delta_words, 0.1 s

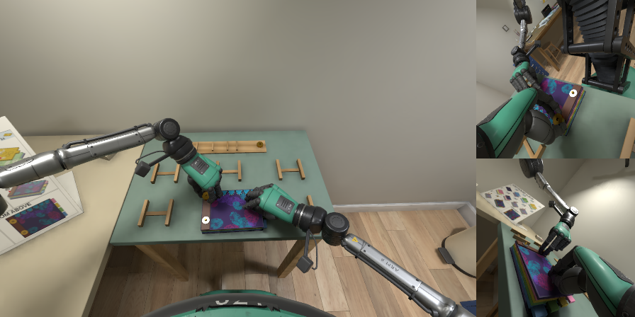R 32 529 264, -55 75 35, -65 -66 38, 0, tips 14 49 121, 23 53 127, 3 52 126, -13 47 122, -27 49 109. L -90 520 293, 0 100 0, -87 0 50, 14, tips 20 -30 124, 23 -60 125, 6 -58 125, -10 -41 57, -21 -40 52. Base. Head 0 48. Camera 566, 0 77 64, 100 0 0

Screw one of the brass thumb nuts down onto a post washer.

R down 12 away 1 tipnear 1 tipright 1t502499501i498491497m501494498r500500500l500500500 L right 0 cw 1 close 14t495470487i498512495m500514493r499499499l500500500 B500500500 E499500
